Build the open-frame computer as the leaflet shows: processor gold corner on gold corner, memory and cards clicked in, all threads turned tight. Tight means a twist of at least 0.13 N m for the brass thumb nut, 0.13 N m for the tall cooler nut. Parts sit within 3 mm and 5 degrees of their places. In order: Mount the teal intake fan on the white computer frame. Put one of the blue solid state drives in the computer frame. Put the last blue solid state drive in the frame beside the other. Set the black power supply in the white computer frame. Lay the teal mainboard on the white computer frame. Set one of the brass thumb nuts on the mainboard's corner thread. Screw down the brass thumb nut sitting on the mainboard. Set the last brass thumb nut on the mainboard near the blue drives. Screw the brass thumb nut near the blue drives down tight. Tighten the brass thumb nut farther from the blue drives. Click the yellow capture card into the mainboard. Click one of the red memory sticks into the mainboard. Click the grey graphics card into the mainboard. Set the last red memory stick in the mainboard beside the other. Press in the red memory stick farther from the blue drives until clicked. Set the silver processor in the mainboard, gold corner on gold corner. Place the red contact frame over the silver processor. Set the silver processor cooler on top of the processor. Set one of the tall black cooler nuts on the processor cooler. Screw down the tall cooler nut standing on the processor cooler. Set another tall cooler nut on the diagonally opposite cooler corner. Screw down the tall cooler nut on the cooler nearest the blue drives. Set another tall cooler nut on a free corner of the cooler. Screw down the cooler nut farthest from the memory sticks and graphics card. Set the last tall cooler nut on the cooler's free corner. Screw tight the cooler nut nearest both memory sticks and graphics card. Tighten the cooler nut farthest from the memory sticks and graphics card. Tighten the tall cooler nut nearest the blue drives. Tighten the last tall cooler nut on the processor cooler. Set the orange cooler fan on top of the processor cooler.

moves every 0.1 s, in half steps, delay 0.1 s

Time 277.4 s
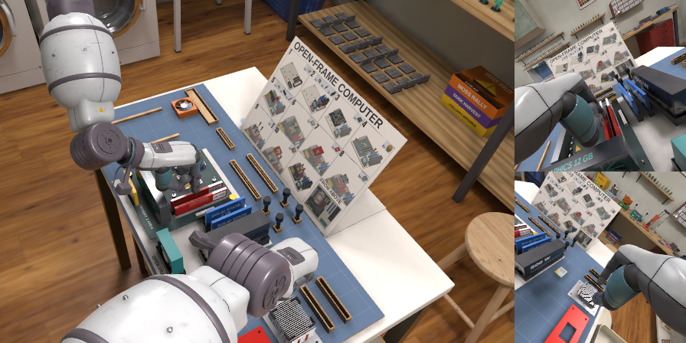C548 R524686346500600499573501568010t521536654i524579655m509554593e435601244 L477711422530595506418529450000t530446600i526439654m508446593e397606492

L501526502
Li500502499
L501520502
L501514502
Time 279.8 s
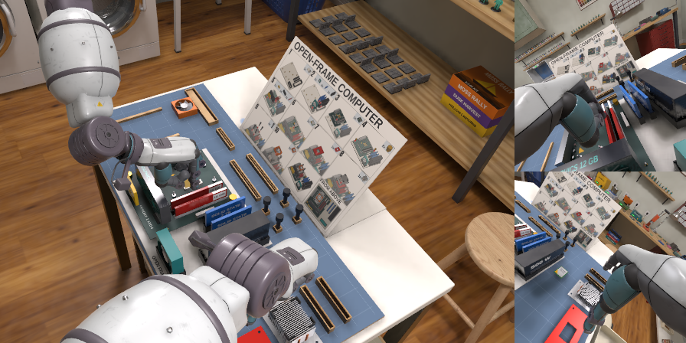C548 R525686346500600499573501568080t521491653i521627653m509554593e435601244 L476708423529595506418529451000t530446600i526440654m508446593e395603494

R496506509500502500500t500511500i500491501 L473484552500508506500e456472548
R496510514t501507500i500489500 L464478575500512508500e437454564
R495514518500504500500i500490500 L451468596500516513500e410440583
R493522519500504500500t500501498i500490500 L438468610501518516500e388440593
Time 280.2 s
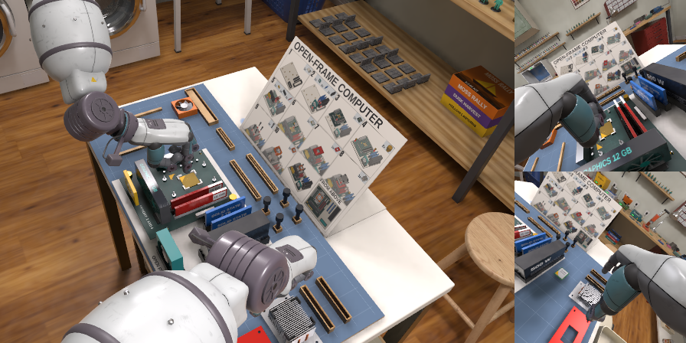C548 R524689349500600499574501567061t522503654i522614654m509554593e436601246 L468705437523597504412523458000t530446600i526440654m508446593e382595507

R495518526501504498500t500505499i500490499 L439458618500520515500e375436586
R491530528500506500500t499508500i500489493 L436464617499522517500e369438578
R493528533499506498500t500508499i501490488 L439458618498522515500e365438565
R492532536499506498500t500510492i502491484 L439460618498520515500e366446554
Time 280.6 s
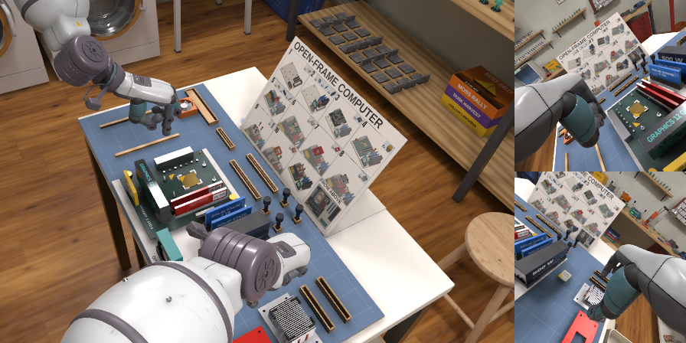C548 R523693355501600500577499564046t521510653i522599648m509554593e439600250 L454695461514599502405514472000t530446600i526440654m508446593e354581523

R488544539500508500500t502512484i503491487 L436468617499520517500e355486559
R494532543502510499500t502510482i501496493 L443456612500520515500e352514556
R490540545500508500500t502504490i501497498 L448466601500516515500e365536550
R491540542499508498500t500504494 L458474583499514511500e392546536
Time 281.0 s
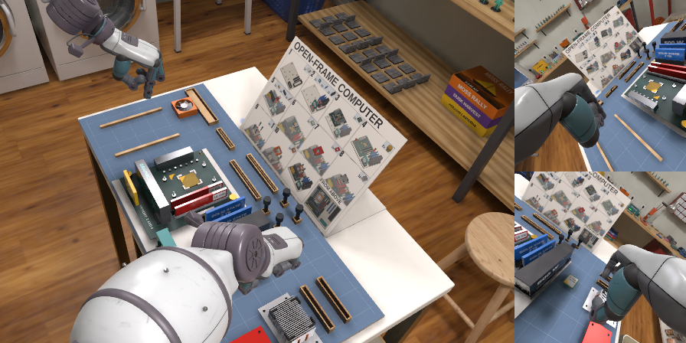C548 R521701362501600500580500560030t524523637i525591636m509554593e443602254 L442690481505600500401505484000t530446600i526440654m508446593e331581532

R493538542501508498500t500500501i500498499 L473482556500510508500e429536521
R492542538501508498500t500503500i500496498m500500498 L484492532500506506500e458526512
R491540534500508500500t500501499i500499500m499500500 L493498512e483516505
R496524537501506498500t500500499m499500500 Le492502502
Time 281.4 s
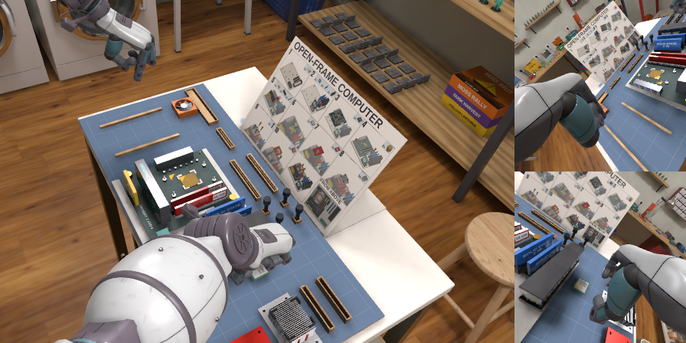C548 R519709371502600500583499555026t524524635i525588634m509554592e448606261 L436687492500600500400500491000t530446600i526440654m508446593e314589537

R490532530500506500500t500502499i500499500m500500499
R495524526t500501499i500501500m501500500 L501500502
R495528518499504498500t500502499
R498528509m500500501
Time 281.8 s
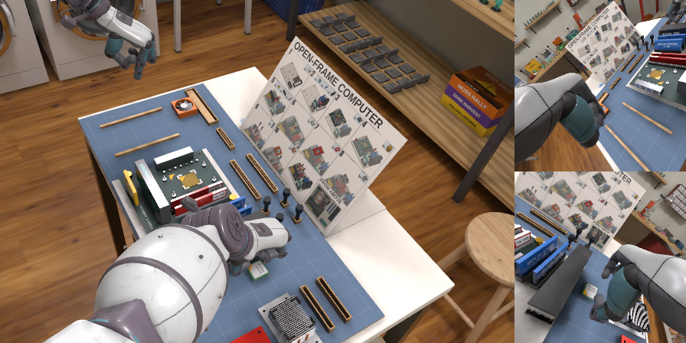C548 R517715378502600500586498552025t524526633i525589635m509554592e452610268 L436686492499600500400499491000t530446600i526440654m508446593e313590537

R499530504
R501528502
R498524501
R500518500
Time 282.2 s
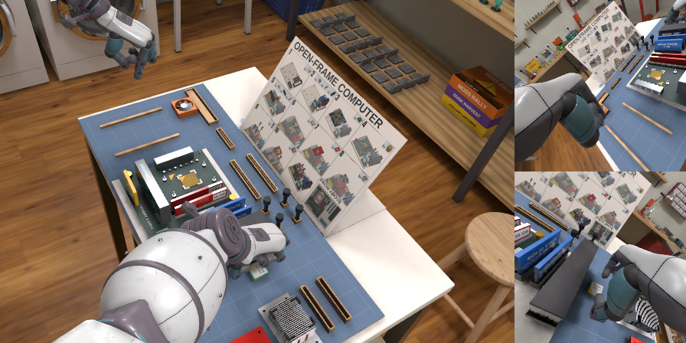C548 R517721378503600500586498551024t524527633i525589635m508554593e453613270 L436686492499600500400499491000t530446600i526440654m508446593e313590537

R500512500
R500506500
hold
hold
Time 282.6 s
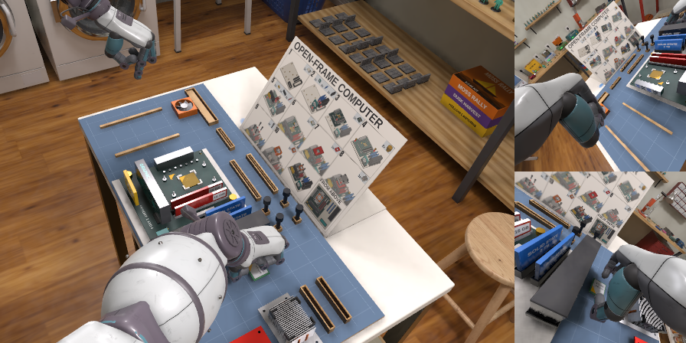C548 R517723378503600500586498551024t524527633i525589635m508554593e453614270 L436686492499600500400499491000t530446600i526440654m508446593e313590537

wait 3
R504508501501500502500
R507516502
R507522502
R502520501
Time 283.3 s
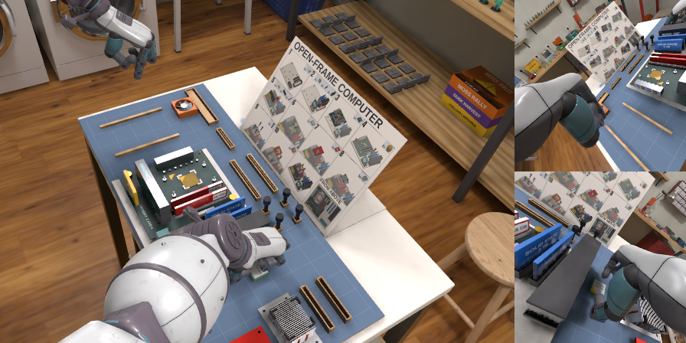C548 R518724378502600500586498551024t524527633i525589635m508554593e453615271 L436686492499600500400499491000t530446600i526440654m508446593e313590537

R501512502
hold
hold
hold
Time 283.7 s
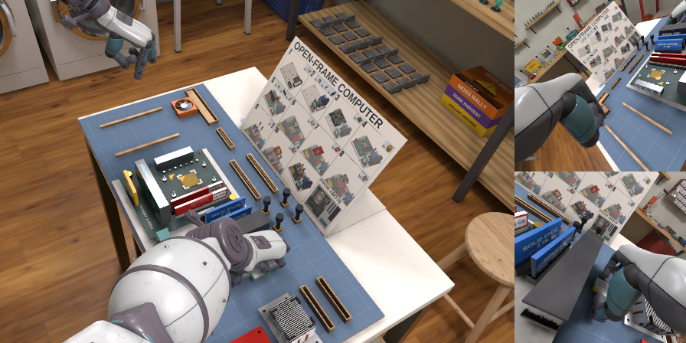C548 R518727379502600500586498551024t524527633i525589635m508554593e454616272 L436686492499600500400499491000t530446600i526440654m508446593e313590537

Rt500502500i500498500
Rt500505500i500495500
hold
Ri500495500
Rt500499500i500499500
